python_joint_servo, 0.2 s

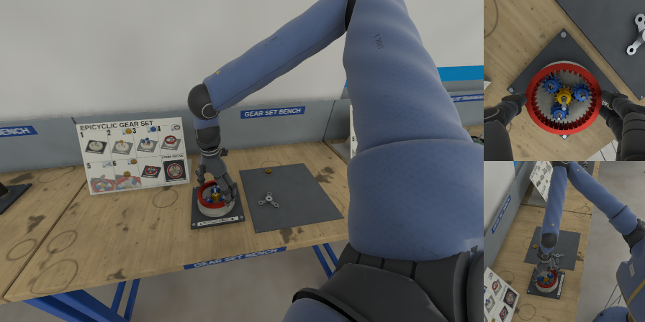R joints -49 141 45 129 -59 13 -28, 598 -232 71, 0 -1 -100, -94 -34 0, 128, tips 0 -77 176, 15 72 178, -15 73 178. Torso joints 612. Head -33 37. Camera 129 -53 588, 67 -43 -60, -54 -84 0
arm.servo_j([-0.861, 2.461, 0.785, 2.255, -1.025, 0.233, -0.496])
arm.gripper.move(0.128)
arm.move_thumb(0.000, -0.077, 0.176)
arm.move_index(0.015, 0.072, 0.178)
arm.move_middle(-0.015, 0.073, 0.178)
torso.move(0.612)
head.move(-0.572, 0.641)

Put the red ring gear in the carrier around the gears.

arm.servo_j([-0.867, 2.462, 0.781, 2.256, -1.021, 0.224, -0.496])
arm.gripper.move(0.113)
arm.move_thumb(0.000, -0.062, 0.178)
arm.move_index(0.015, 0.060, 0.179)
arm.move_middle(-0.015, 0.061, 0.179)
